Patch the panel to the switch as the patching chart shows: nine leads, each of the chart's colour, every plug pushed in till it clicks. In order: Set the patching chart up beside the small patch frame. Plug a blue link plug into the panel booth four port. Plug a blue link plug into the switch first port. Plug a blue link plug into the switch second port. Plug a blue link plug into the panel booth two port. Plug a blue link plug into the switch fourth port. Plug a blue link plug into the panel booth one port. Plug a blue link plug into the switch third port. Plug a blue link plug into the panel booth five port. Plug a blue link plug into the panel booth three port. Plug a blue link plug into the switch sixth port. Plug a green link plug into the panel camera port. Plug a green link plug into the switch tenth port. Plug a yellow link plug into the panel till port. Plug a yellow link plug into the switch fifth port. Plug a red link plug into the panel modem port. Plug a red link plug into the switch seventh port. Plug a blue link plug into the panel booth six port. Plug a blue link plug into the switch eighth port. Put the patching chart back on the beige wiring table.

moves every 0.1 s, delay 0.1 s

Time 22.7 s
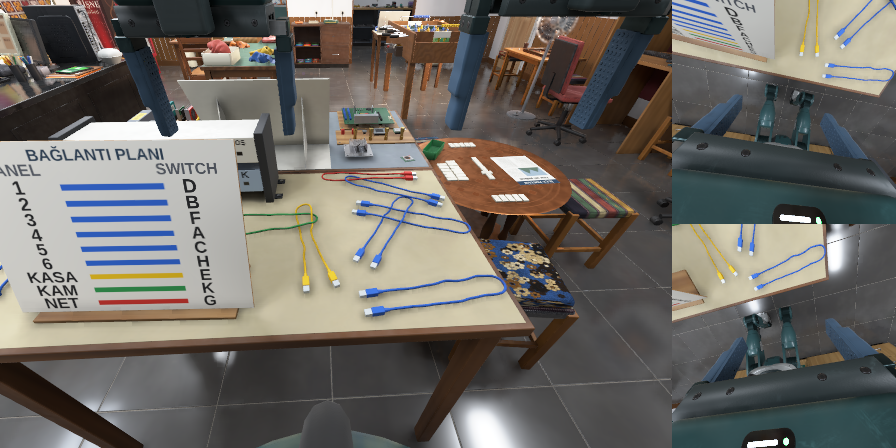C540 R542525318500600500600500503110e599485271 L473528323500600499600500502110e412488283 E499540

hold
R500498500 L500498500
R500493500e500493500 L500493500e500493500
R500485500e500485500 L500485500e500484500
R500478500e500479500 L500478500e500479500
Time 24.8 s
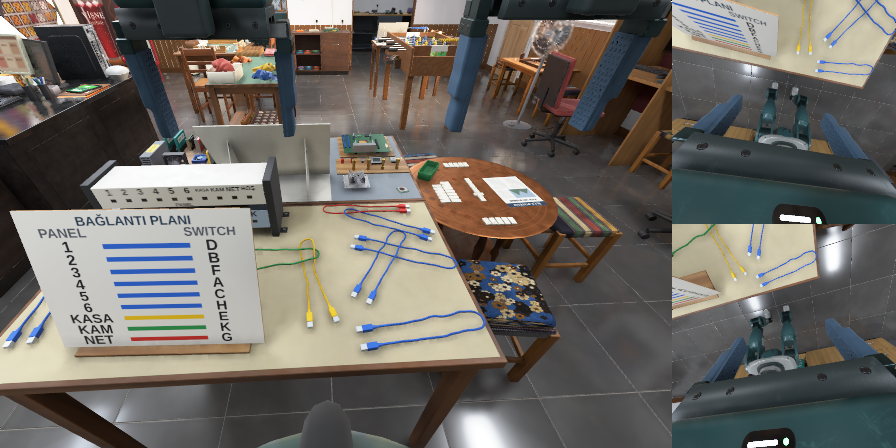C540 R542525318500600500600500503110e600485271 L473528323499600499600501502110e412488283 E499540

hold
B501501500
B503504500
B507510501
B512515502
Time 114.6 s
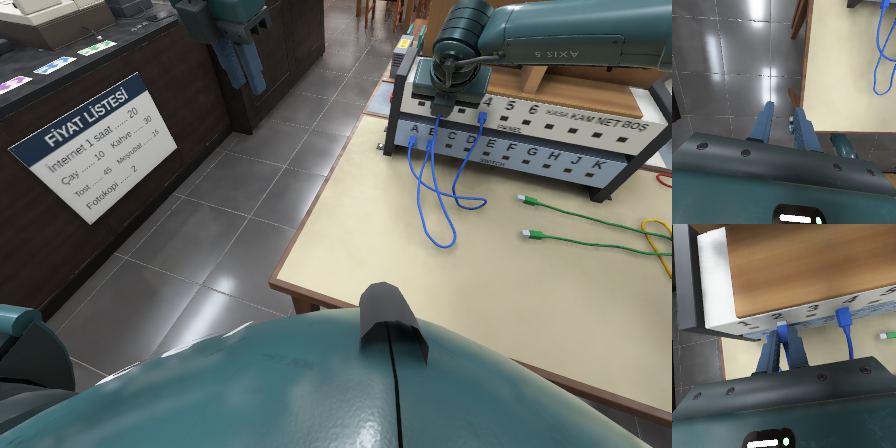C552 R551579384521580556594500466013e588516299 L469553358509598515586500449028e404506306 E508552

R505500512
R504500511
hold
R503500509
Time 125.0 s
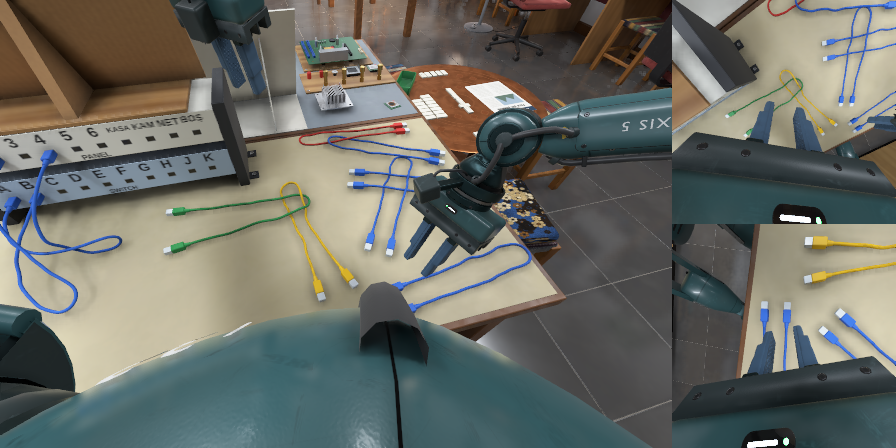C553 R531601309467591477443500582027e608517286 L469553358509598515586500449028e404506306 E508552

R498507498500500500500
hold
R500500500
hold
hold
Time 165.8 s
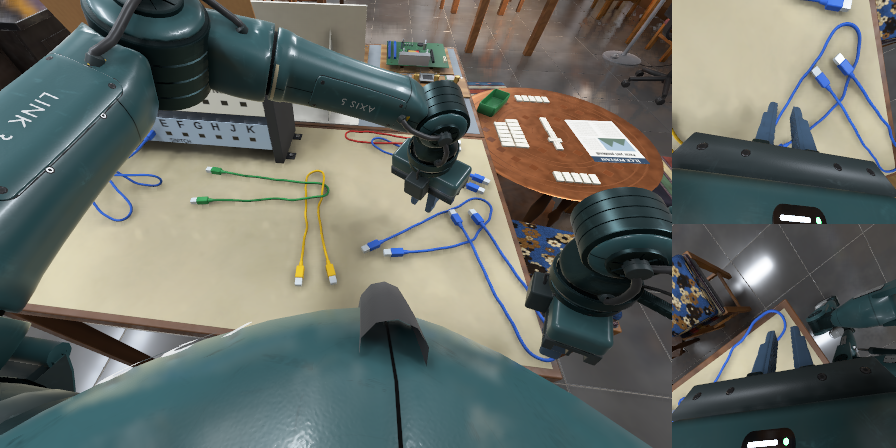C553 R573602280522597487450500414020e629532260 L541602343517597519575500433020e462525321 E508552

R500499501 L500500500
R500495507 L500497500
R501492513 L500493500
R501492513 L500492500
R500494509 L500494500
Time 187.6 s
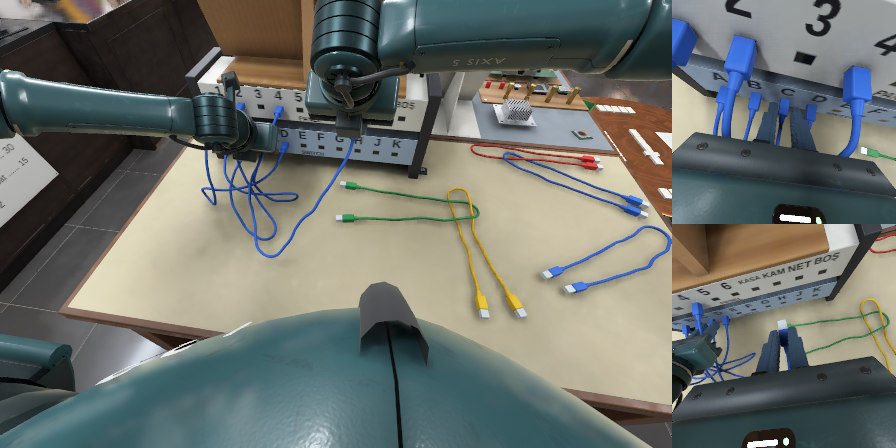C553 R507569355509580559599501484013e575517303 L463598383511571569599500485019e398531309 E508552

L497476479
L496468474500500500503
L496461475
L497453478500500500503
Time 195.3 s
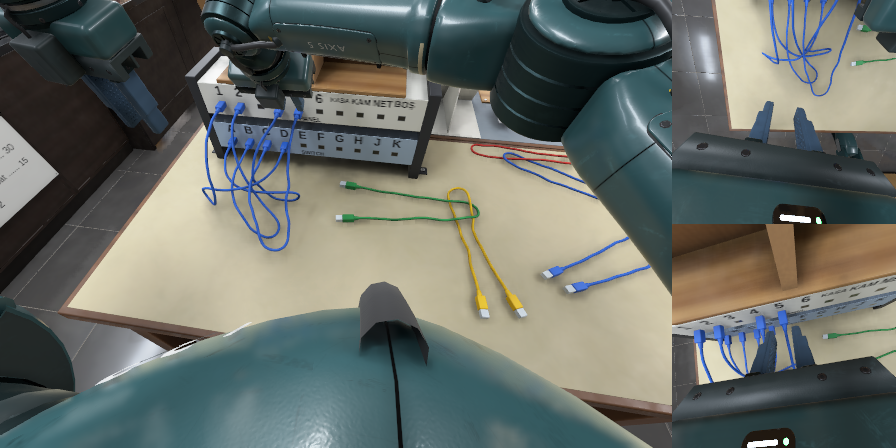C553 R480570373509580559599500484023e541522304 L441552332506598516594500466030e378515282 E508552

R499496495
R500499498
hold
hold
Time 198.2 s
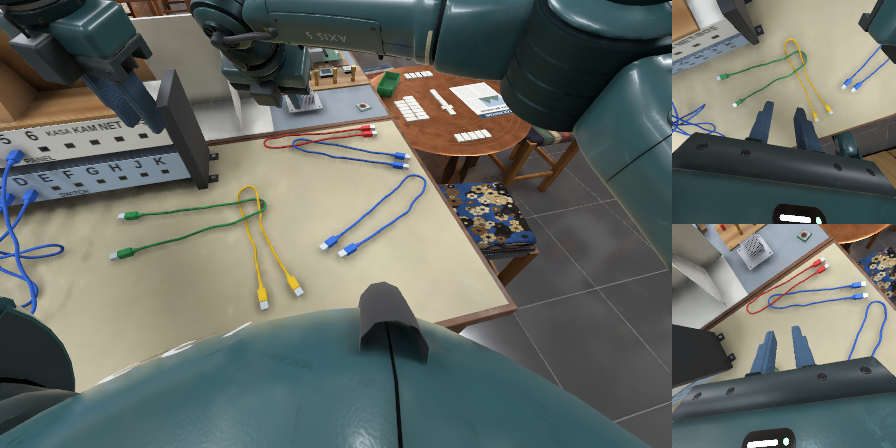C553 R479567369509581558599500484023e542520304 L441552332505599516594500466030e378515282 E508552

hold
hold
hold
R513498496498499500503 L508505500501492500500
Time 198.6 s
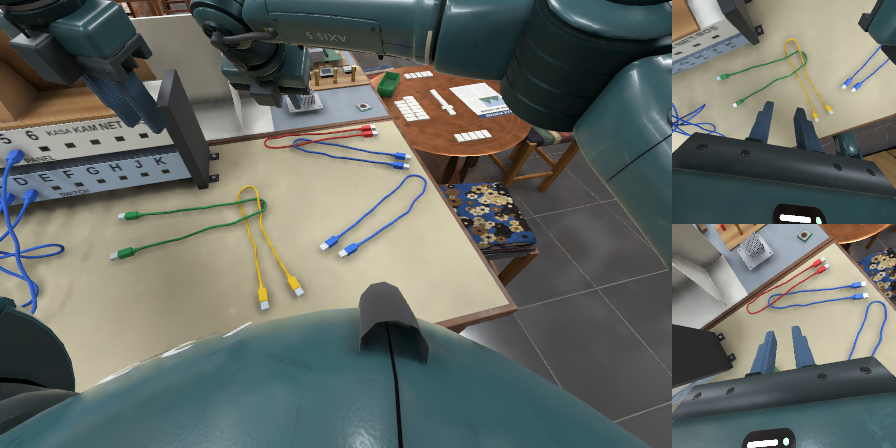C553 R479567369509581558599500484023e542520304 L441552332506599516594500466030e378515282 E508552

R527496492496498500507 L517510500502483500500
R542494488494498501500 L526515500502474500500
R550494485493497501500 L531518500503469499500
R553493484492497501500 L533520500503467499500e526481525
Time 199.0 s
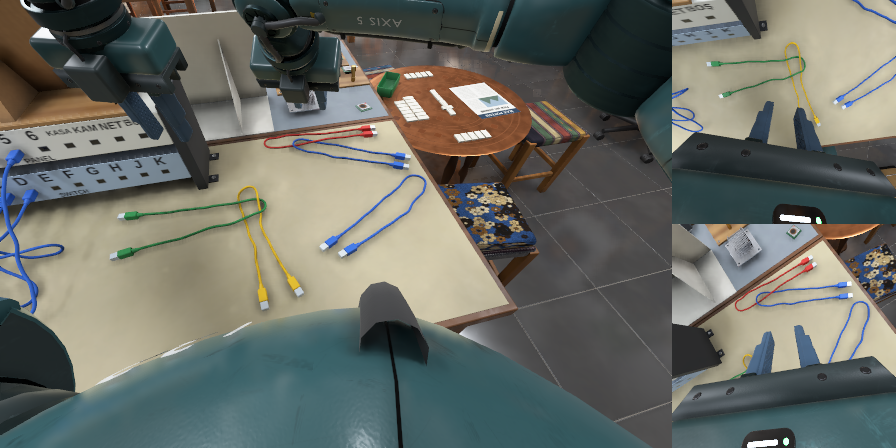C553 R489565366507583555599500486030e554517305 L447556332501598519599501488030e381513286 E508552

R554493484492497501500 L533520499503466500500e532479528
R554493484492497501500 L533519499503465500500e537480529
R554493484492497500500 L534520498503465500500e543483530
R553492484492497500500 L534520499503466501500
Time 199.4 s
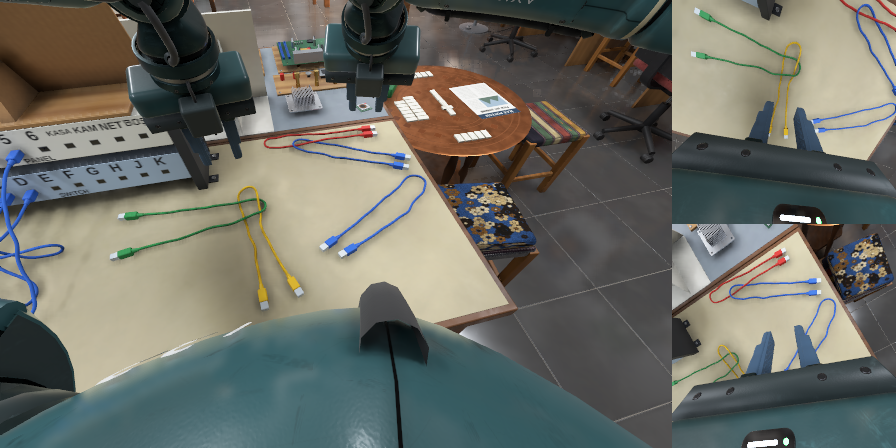C553 R514562359503589545600501492030e578515302 L463565332489597522591500542030e395505298 E508552

R553492484492496500500 L533520498503466502500
R554493484492496500500 L533520498503466502500
R553493484492497500500 L533520498502466502500
R554492484492497500500 L534520497502466502500e554501519
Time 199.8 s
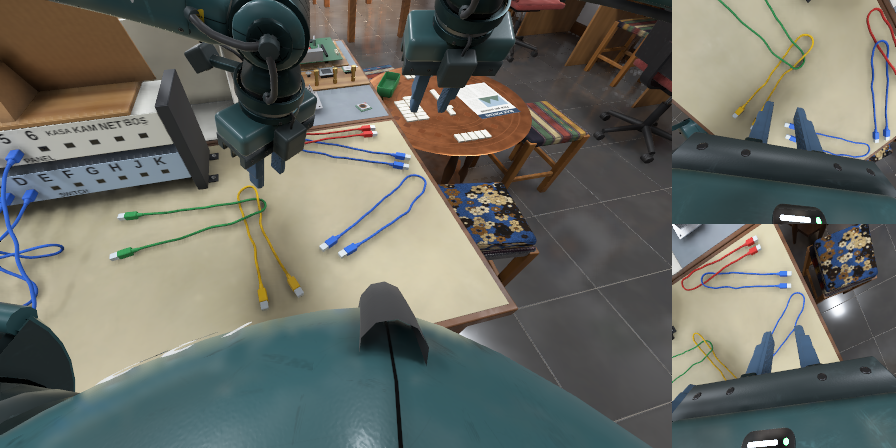C553 R537558352501593536600500497030e597516293 L477574331476595517560500580030e416500310 E508552

R554492484492497500500 L535520497502466502500e553504515
R553492483492497500500 L535520497501466502500e551509512
R552493484492497500500 L535520497501466503500
R548493486493497500500 L535520497500466503500
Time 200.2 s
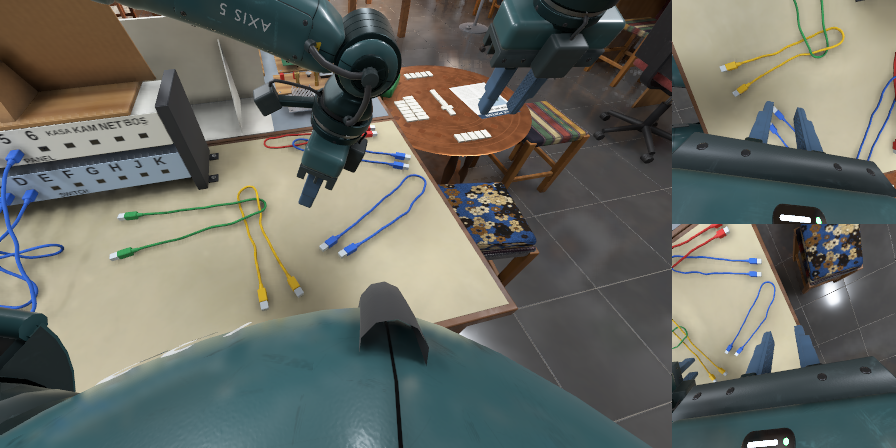C553 R559555345499597525600500502030e612517282 L491582330466594504514501599030e438502316 E508552

R540494488494498499500 L535520497500466503500
R527496492496498499500 L535521498500466502500
R516498495497499500500 L534522497500468502500
R508499498 L525526496499474502500
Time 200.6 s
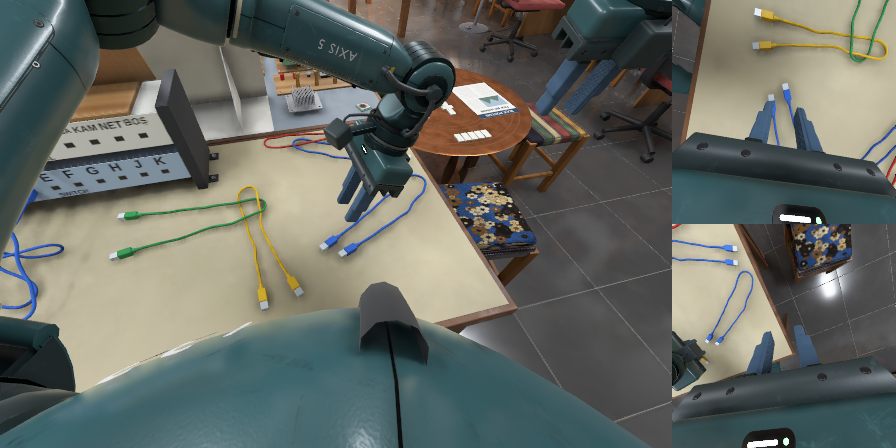C553 R573552341499598519600500505030e619519274 L504590328463592488471500596030e457511319 E508552

L514528495499482501500
L503523495500490500500
L498515496
L498507499
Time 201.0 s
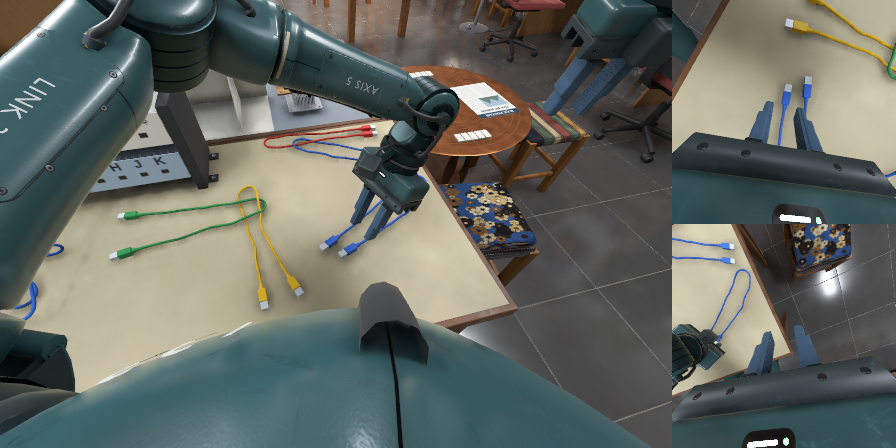C553 R575552340499599517600501505030e620519273 L511601326466591477444500583030e464520320 E508552

hold
hold
hold
L499504500498500503497
L497508500495499507500
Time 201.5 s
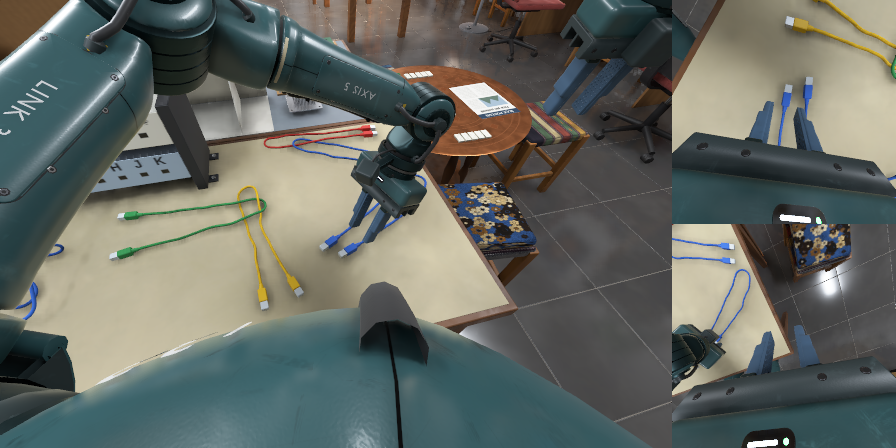C553 R575552341499599517600500505030e620519273 L511602326466591477444500583030e464521320 E508552

L496511501493498510500
L495512501493498511500
L494516499494498509500
L494518497496499505500
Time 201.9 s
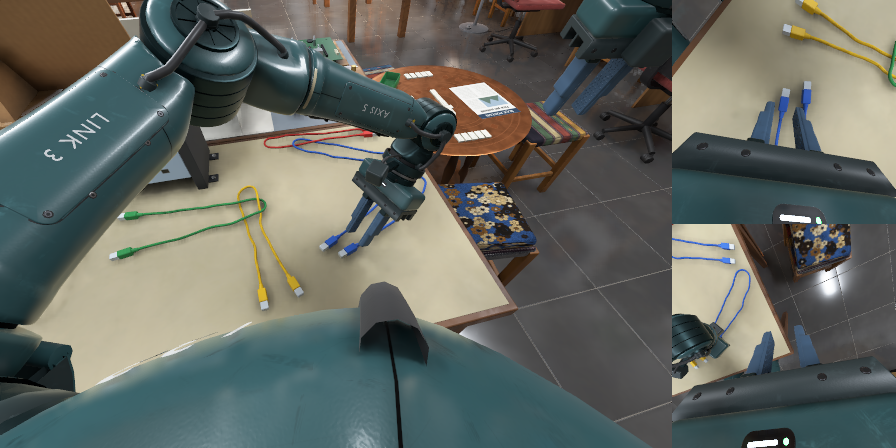C553 R575552341499599517600500505030e620519273 L509607326454583468442500582027e470528319 E508552

L495515497
L496511498
L498506499
hold
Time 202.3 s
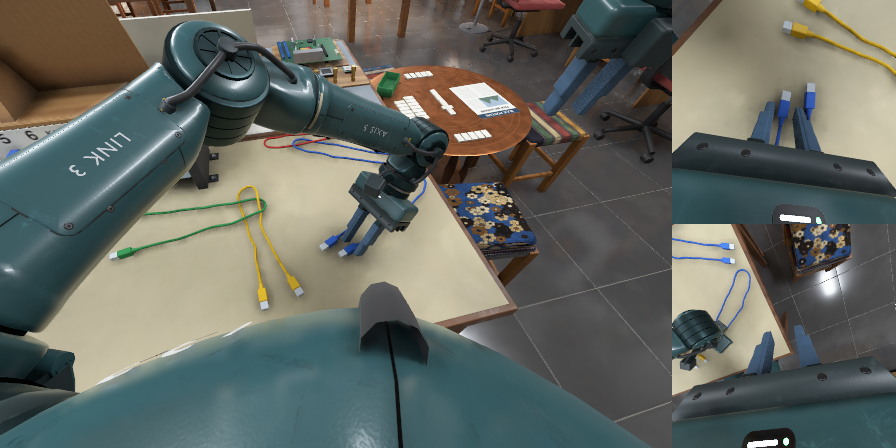C553 R575552341499598517600500505030e620519273 L507612325453581465442500581027e472534319 E508552

hold
L500500500500500500473
hold
hold
hold
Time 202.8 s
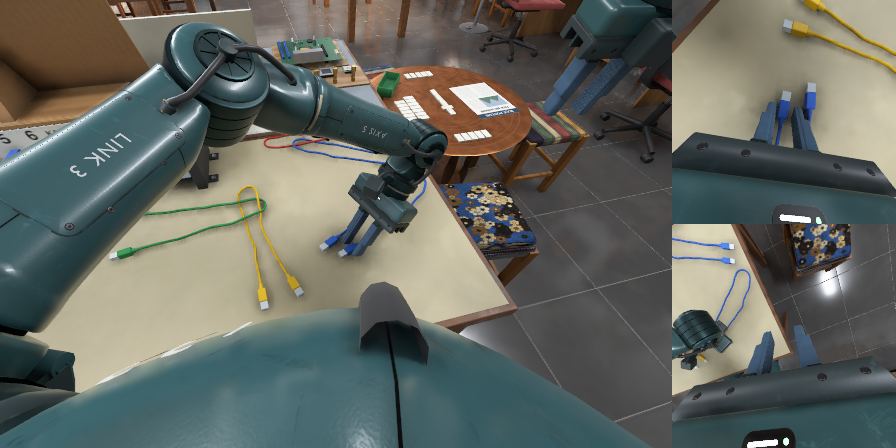C553 R575552341499599517600500505030e620519273 L507613325453581466442500581018e472534319 E508552

L500500500
hold
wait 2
R496503499501508499500 L501486499
R492506499501518499500 L503473495e499480500
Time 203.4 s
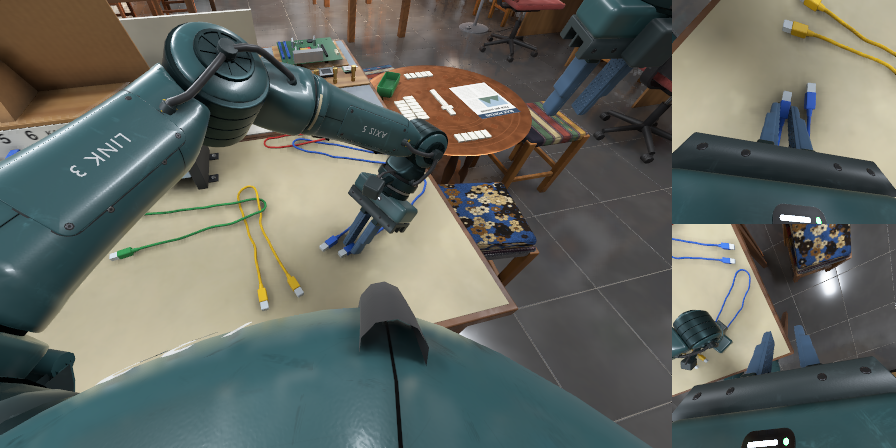C553 R575552341499599517600500505030e620519273 L507613325453581466442500581013e472534319 E508552

R487509498501527499500 L507471478500499500500e498473498
R485511498502532499500 L509477459500497500500
R485512498502534499500 L510485448500497500500
R484511497502535499500e489495512 L510491444499497500500
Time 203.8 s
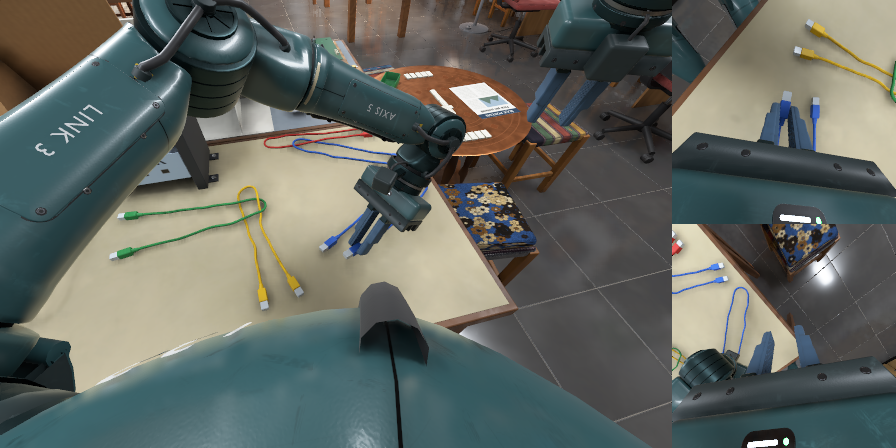C553 R571555340505598518597499476030e617518276 L509603319453581465441500581013e471524319 E508552

R484512497502535499500e487494513 L510496442499497500500
R484512497502535499500e486496514 L510497442499497500500
R483512496502535499500e483497516 L510498442499497500500
R483511496502535498500 L510498445499497500500
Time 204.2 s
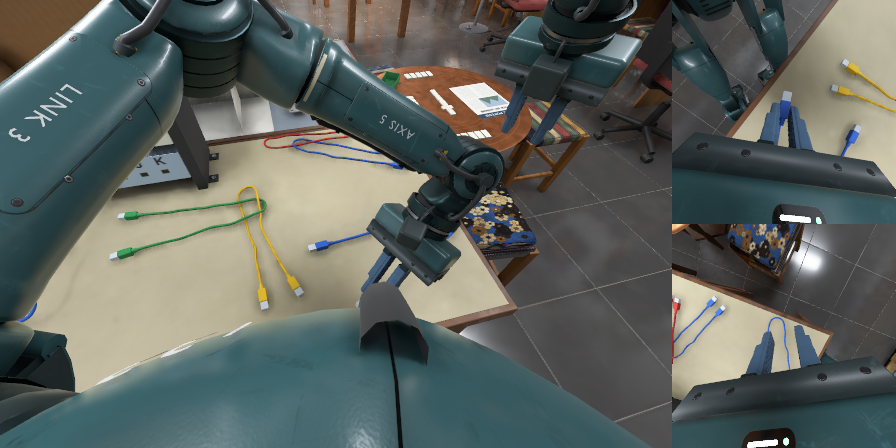C553 R564561339517597515569499428030e612516281 L513600293454581463437500578013e473520317 E508552

R483512496502536498500 L509498448499497500500
R483512496501535498500 L508499456500497500500
R482512495501535498500e480499515 L506499469
R481512496501535498500e478492513 L503499482
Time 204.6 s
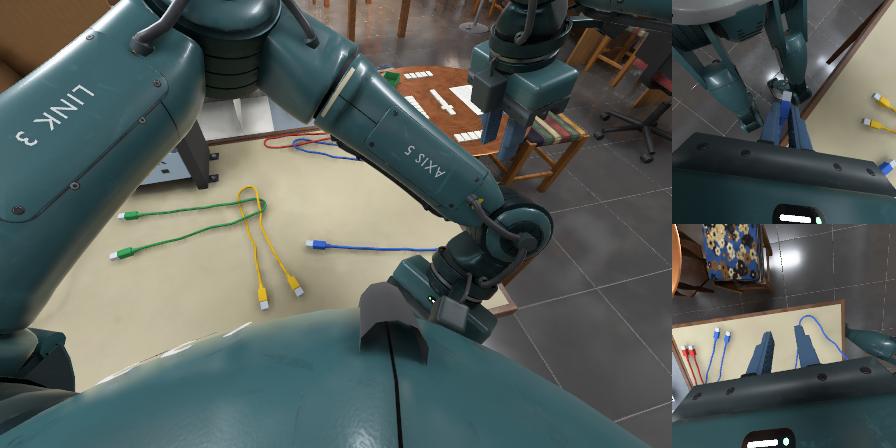C553 R557566337525597506525500403030e604516289 L517599271455581462434500576013e479519314 E508552

R481511496501536498500e477491512 L501499492
R481511496500536499500e479497512
R481512496500535499500
R481512496500534498500
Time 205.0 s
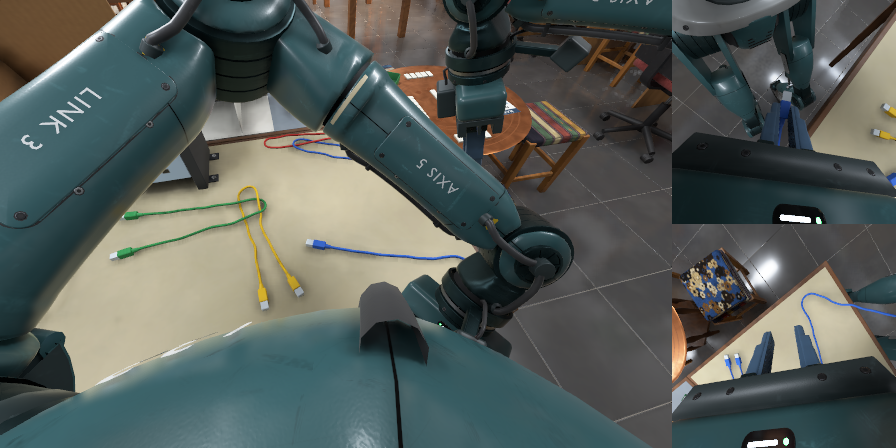C553 R549571335527596492474500404030e595514294 L517599267456581461434500575013e481518313 E508552

R479512496500535498500
R479512496500535499500
R479513496499535499500
R480512497499534499500
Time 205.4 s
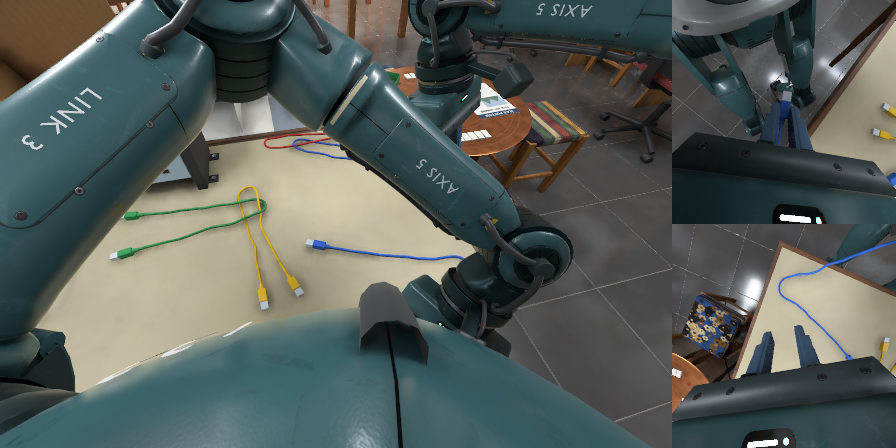C553 R540576333522595479430500429030e588517299 L517599267456581461434500575013e481519313 E508552

R479512497499535499500
R479512498499535500500
R478512498499535500500
R478512498498535500500e497505502
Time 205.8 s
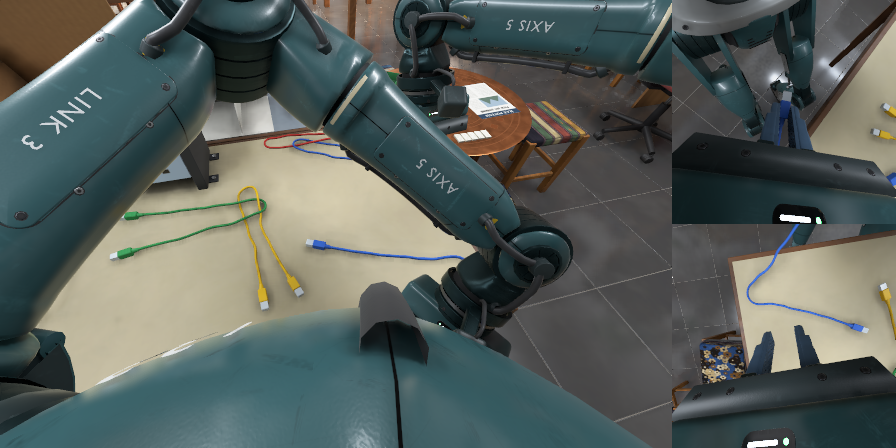C553 R531581332510594469404500471030e584521301 L517599267456581461434500575013e481519313 E508552

R479512499498535500500
R479512499499535500500
R479513499499535501500e506512500
R479512499499535501500
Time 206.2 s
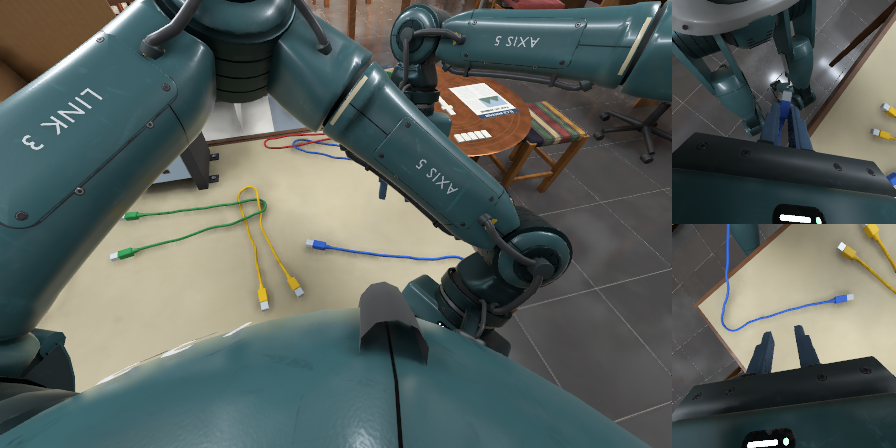C553 R522586331493593465403501522030e583523302 L517599267456581461434500575013e481519313 E508552

R479512500499535501500
R479512500499535501500 L500500500
R479513501499535502500
R480514501499534502500
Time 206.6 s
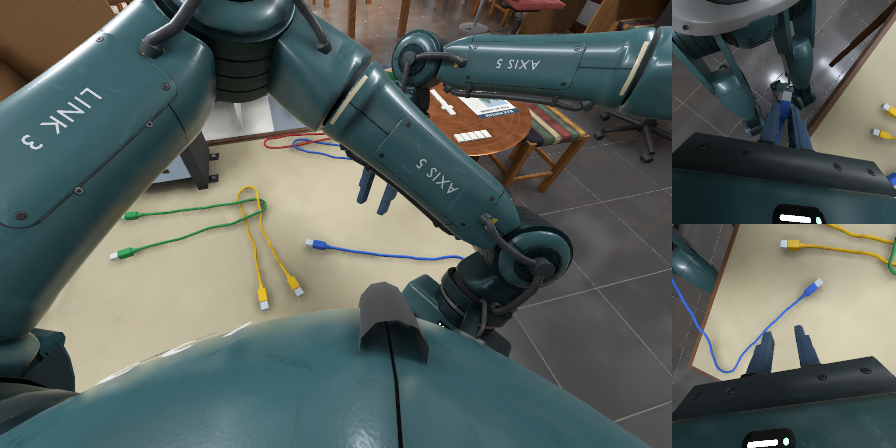C553 R514591331477593471422500562030e586526301 L517599267456581461434500575013e481519313 E508552

R481519499499528502500
R483524498500520501500
R488521498500510501500
R493515498
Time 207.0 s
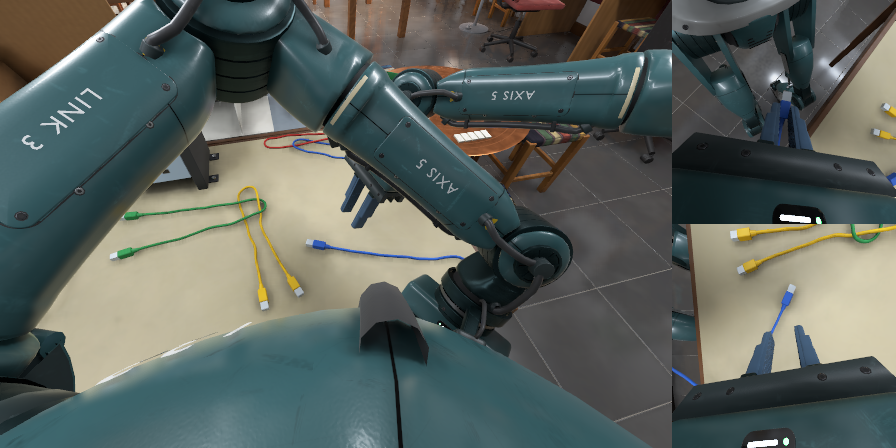C553 R505599331464592483458500591030e587528301 L517599267456581461434500575013e481519313 E508552

R497507499500501500500
hold
hold
hold
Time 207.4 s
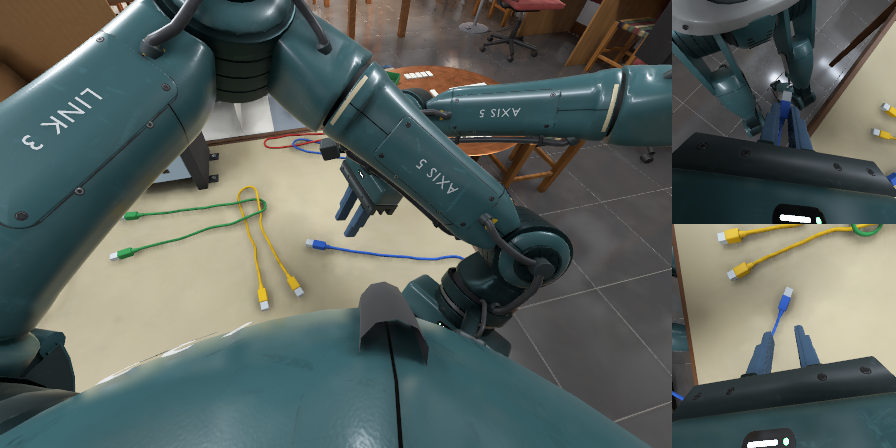C553 R503603330463592484462500592030e586530302 L517599267456581461434500575013e481519313 E508552

R496500497500508500500
R492499494500516500500
R490499493500520500500
R490499493501521501500
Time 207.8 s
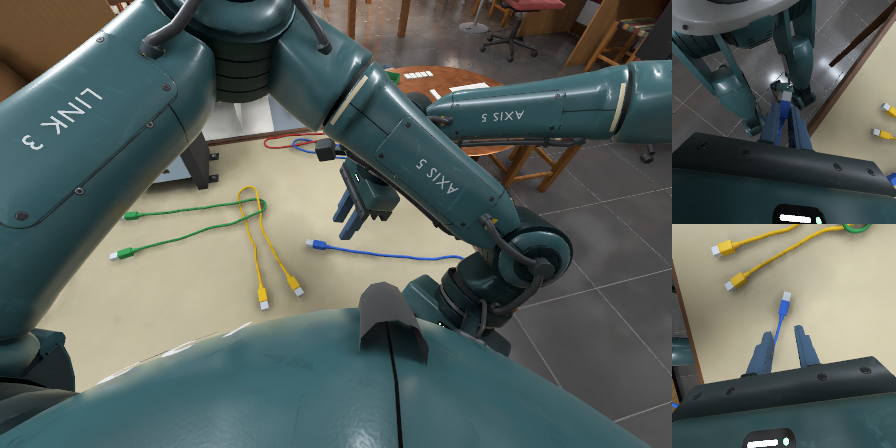C553 R501603329461592490476500597030e586528302 L517599267456581461434500575013e481519313 E508552

R492500494500516500500
R495499496500510500500
R498499499500505500500
hold
